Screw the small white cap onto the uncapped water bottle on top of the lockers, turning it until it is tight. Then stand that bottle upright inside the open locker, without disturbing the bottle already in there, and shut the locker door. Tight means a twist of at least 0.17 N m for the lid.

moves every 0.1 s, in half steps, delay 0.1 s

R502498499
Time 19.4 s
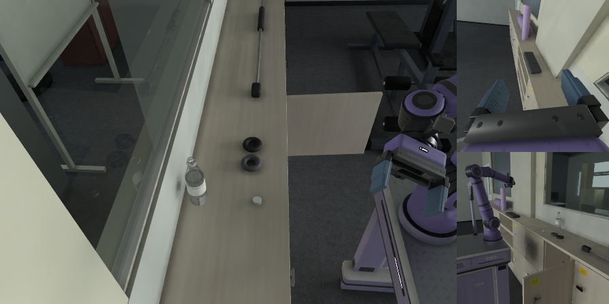C547 R568632339463522410410466529094e683605420

R498506504504500502500
R495518511512500507500
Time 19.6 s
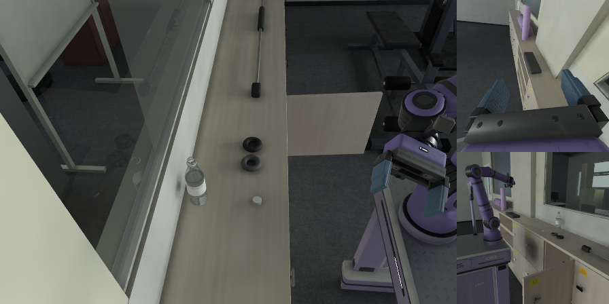C547 R567632339463523410411465528094e683605420

R489530519519500511500
R484540527524498515497
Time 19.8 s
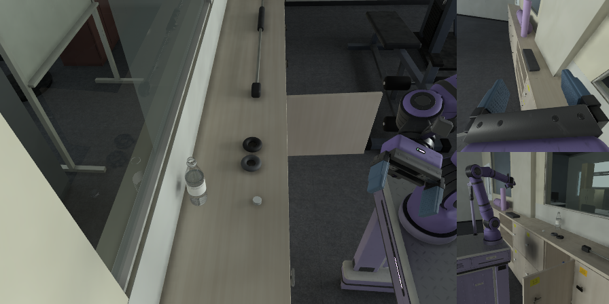C547 R566636341462528412412460526094e683605420

R480548532528496517500
R480550532531496518500
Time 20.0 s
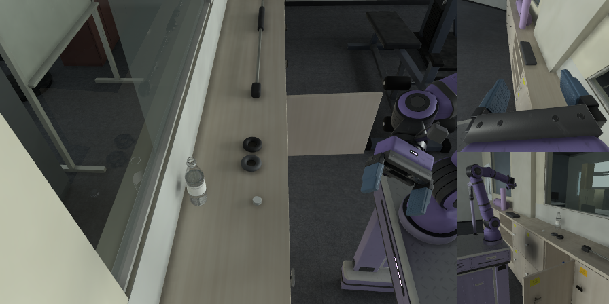C547 R563641345461534415415451520091e681605419

R479550530533496517500
R480550532533496517500
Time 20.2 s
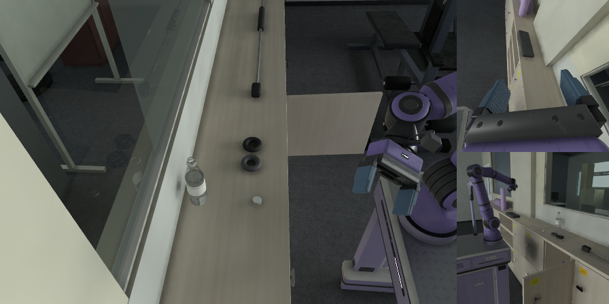C547 R561647348460542418418444512091e680604418

R479550533533494517500
R479548533533494517496
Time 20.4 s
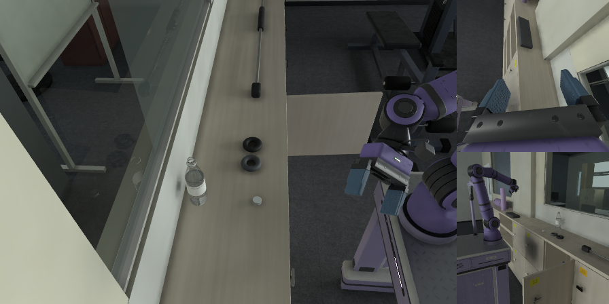C547 R558652352459549423422438503091e678604417

R479548533532492515500
R480548532532492515500
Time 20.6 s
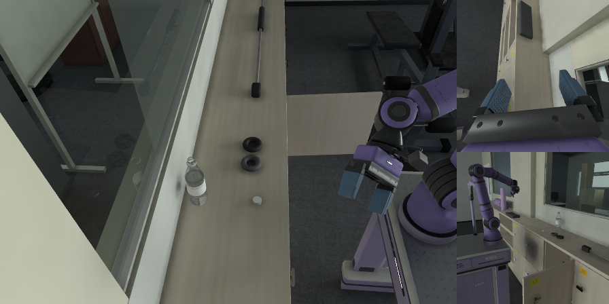C547 R556658356458555428426433493087e675603416

R479550533533492514500
R481548534532492512500
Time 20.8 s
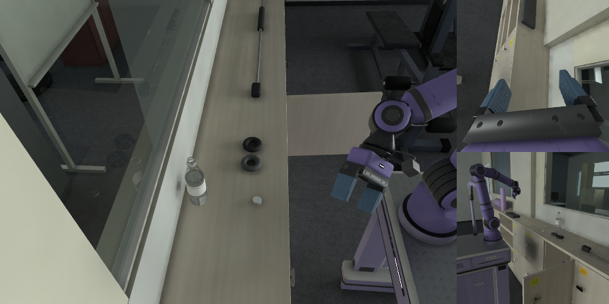C547 R553664359457561434430431482087e673603416

R480548535532490512500
R480548532532490512497
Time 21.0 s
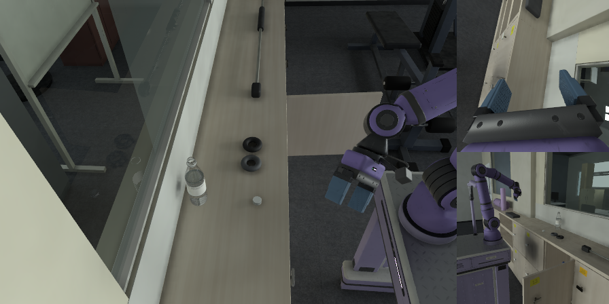C547 R551668362456565438433430474087e672603415

R479548533532490512500
R481548534534488511497
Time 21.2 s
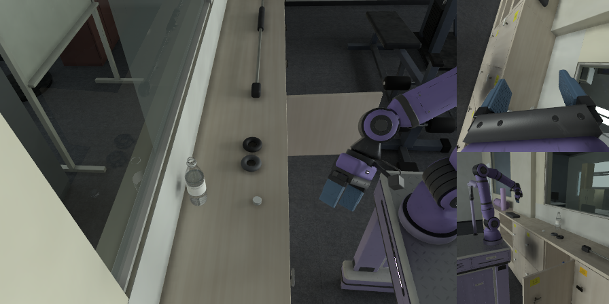C547 R548675367455571446439431460084e667602414

R481546534533488510500
R480548535533488510500
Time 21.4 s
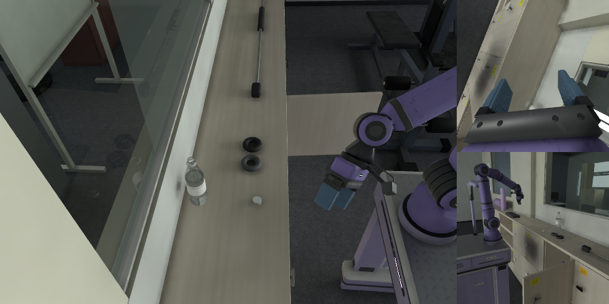C547 R546680371455576453444435449083e663602414

R478546536532486508500
R478546536532486508497
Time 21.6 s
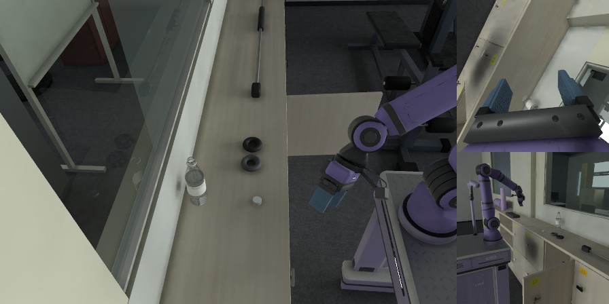C547 R543686375454580460449440438083e659601413

R478546536533486507500
R479548538532484505500
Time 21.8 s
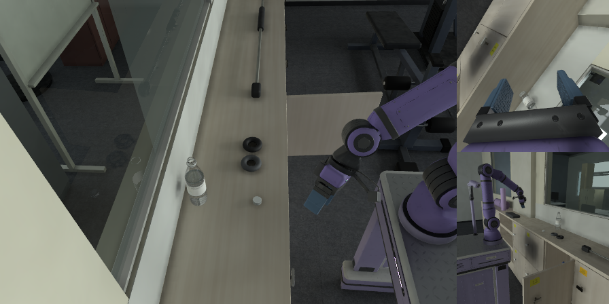C547 R540691379454583468455447428080e655601413

R479546538531482504500
R478546539533482502496
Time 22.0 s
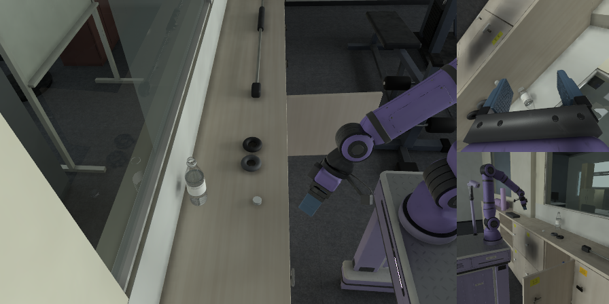C547 R538696383455586474461455420080e650601413

R476546540532482501500
R476546540530482502500
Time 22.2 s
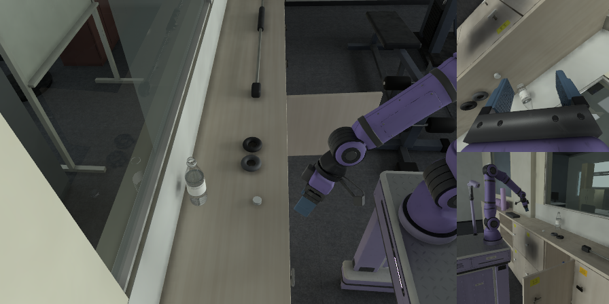C547 R535702388456588482467465412076e644601413

R477546541529482500500
R475544543529480497496
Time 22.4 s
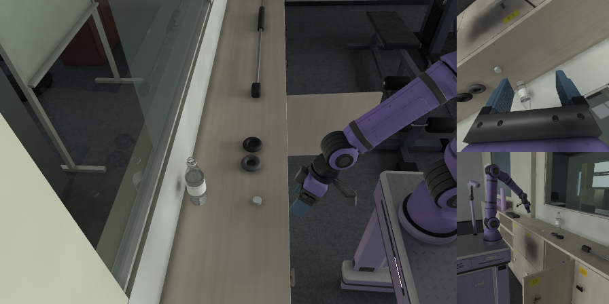C547 R532707392457590488474475407076e638602413

R472544545528478496500
R473544546527478494500
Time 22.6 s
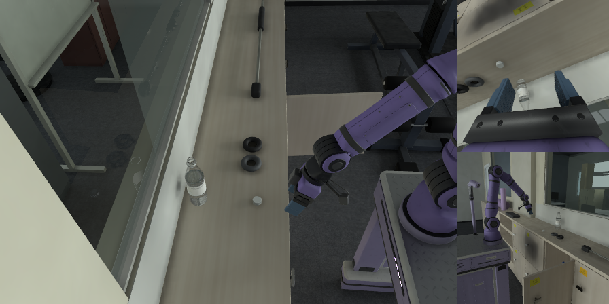C547 R530711396459591493479484404072e635602413

R472544549526476492500
R471542550523476492495
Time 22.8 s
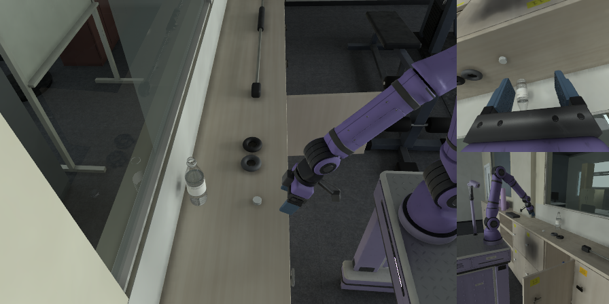C547 R526716401461592499488494401072e628604413

R467540552519474490500
R467538552516472485497
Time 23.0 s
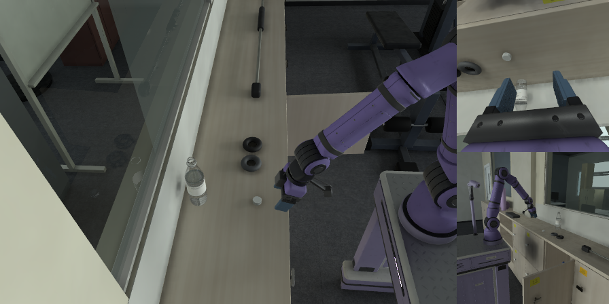C547 R521722408466594504501504400067e617606415

R467534555512472482500
R465532556507472481497
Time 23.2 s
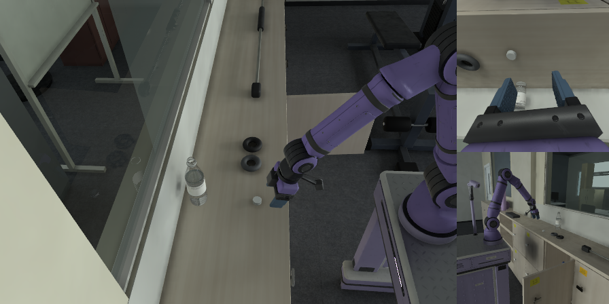C547 R518726413470595505509508401064e614608416

R467532555503472479500
R466536554503472479500
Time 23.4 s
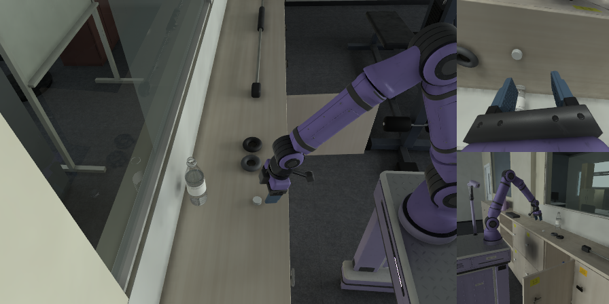C547 R514730421479598503523508403061e603612423

R470542549502474477500
R474548544499476477500
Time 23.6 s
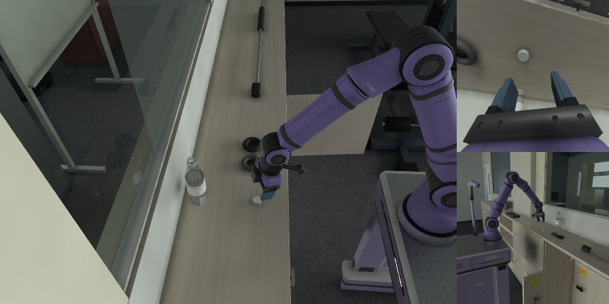C547 R511734425485599502531507405061e599614425

R483548533498482479500
R494542516499492484497
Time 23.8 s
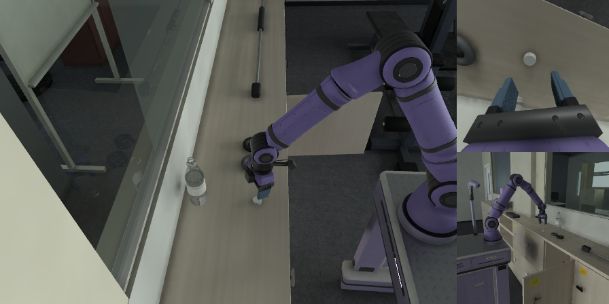C547 R508741430495600500541502409061e589621432

R499526503499498491500
R503510498499500496500
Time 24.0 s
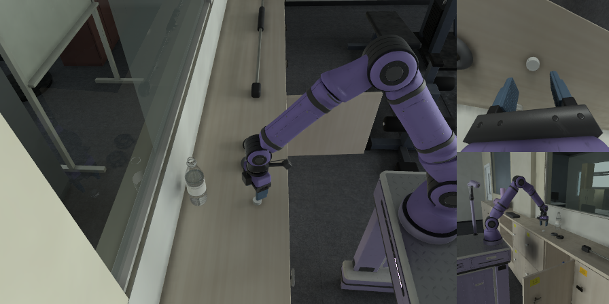C547 R507744431500600500542500409058e586624433

hold
R502498499
